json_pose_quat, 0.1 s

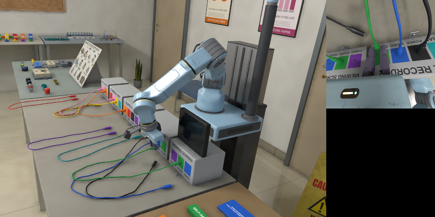R 527 229 62, -26 0 -97, 0 -100 0, 11. Base. Camera 1020 1116 630, -48 -80 -37, -87 49 7
{"arm": {"position": [0.527, 0.229, 0.062], "rotation": [0.001, -0.992, -0.001, 0.129], "gripper": 0.011}, "base": [0.000, 0.000, 0.000]}

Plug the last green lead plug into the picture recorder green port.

{"arm": {"position": [0.523, 0.229, 0.058], "gripper": 0.000}}
